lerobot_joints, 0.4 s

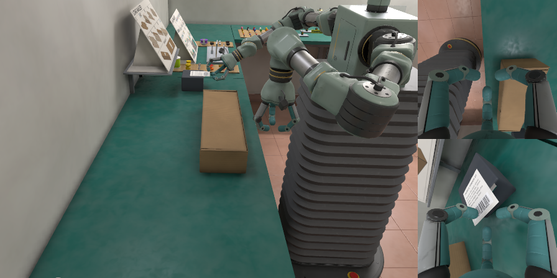R joints 66 79 -96 91 -113 6 15, 560 -502 871, 80 17 -58, -56 -12 -82, 36, tips 0 -26 133, 22 13 132, -23 12 133. L joints 80 64 -69 133 -130 127 54, 355 290 990, 0 0 -100, 87 50 0, 30, tips 0 23 133, 20 -11 133, -19 -12 132. Torso joints 368. Base. Camera 517 1128 1436, 2 -86 -50, -100 -4 2
{"right_j1.pos": 65.8, "right_j2.pos": 79.3, "right_j3.pos": -96.1, "right_j4.pos": 91.4, "right_j5.pos": -113.0, "right_j6.pos": 6.4, "right_j7.pos": 15.0, "right_grip.pos": 25, "right_thumb_x.pos": 0.0, "right_thumb_y.pos": -25.9, "right_thumb_z.pos": 133.0, "right_index_x.pos": 22.3, "right_index_y.pos": 12.5, "right_index_z.pos": 132.5, "right_middle_x.pos": -22.6, "right_middle_y.pos": 12.4, "right_middle_z.pos": 132.6, "left_j1.pos": 79.7, "left_j2.pos": 64.2, "left_j3.pos": -69.1, "left_j4.pos": 133.2, "left_j5.pos": -130.4, "left_j6.pos": 126.5, "left_j7.pos": 53.8, "left_grip.pos": 21, "left_thumb_x.pos": 0.0, "left_thumb_y.pos": 23.3, "left_thumb_z.pos": 132.7, "left_index_x.pos": 19.6, "left_index_y.pos": -11.0, "left_index_z.pos": 132.9, "left_middle_x.pos": -19.4, "left_middle_y.pos": -11.6, "left_middle_z.pos": 132.1, "t1.pos": 368.3, "forward.pos": 0.0, "left.pos": 0.0, "turn_left.pos": 0.0}

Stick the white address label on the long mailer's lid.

{"right_j1.pos": 71.4, "right_j2.pos": 76.3, "right_j3.pos": -102.7, "right_j4.pos": 87.6, "right_j5.pos": -104.2, "right_j6.pos": 4.9, "right_j7.pos": 8.5, "right_grip.pos": 26, "right_thumb_x.pos": 0.0, "right_thumb_y.pos": -25.9, "right_thumb_z.pos": 133.1, "right_index_x.pos": 22.5, "right_index_y.pos": 12.6, "right_index_z.pos": 132.6, "right_middle_x.pos": -22.9, "right_middle_y.pos": 12.5, "right_middle_z.pos": 132.8, "left_j1.pos": 79.1, "left_j2.pos": 64.3, "left_j3.pos": -69.2, "left_j4.pos": 133.4, "left_j5.pos": -130.7, "left_j6.pos": 126.0, "left_j7.pos": 54.1, "left_grip.pos": 21, "left_thumb_x.pos": 0.0, "left_thumb_y.pos": 23.1, "left_thumb_z.pos": 132.6, "left_index_x.pos": 19.9, "left_index_y.pos": -11.3, "left_index_z.pos": 133.3, "left_middle_x.pos": -19.6, "left_middle_y.pos": -11.8, "left_middle_z.pos": 132.2, "t1.pos": 372.1, "forward.pos": 0.0, "left.pos": 0.1, "turn_left.pos": 0.0}
